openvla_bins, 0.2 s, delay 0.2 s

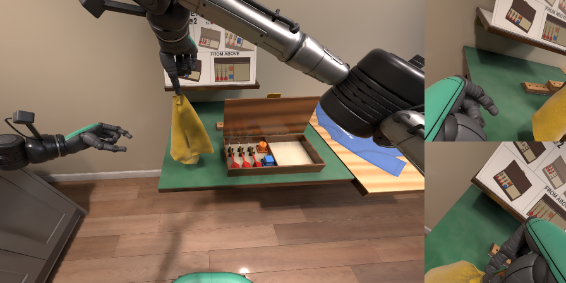R -89 -141 399, 0 71 70, -7 -70 71, 0, tips 14 34 124, 18 46 124, 6 45 63, -10 43 56, -22 42 51. L -273 1 477, 87 31 39, 8 69 -72, 24, tips 15 -19 125, 15 -74 125, 6 -43 74, -10 -41 66, -22 -39 59. Base. Head 0 39. Camera 512, 0 -72 -69

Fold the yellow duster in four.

128 128 128 128 128 128 1 128 128 128 128 128 128 128 128 128 128 128 128 128 128 128 128 128 128 128 128 128 66 128 128 128 128 128 128 128 128 128 128 128 128 128 128 128 128 128 128 128 128
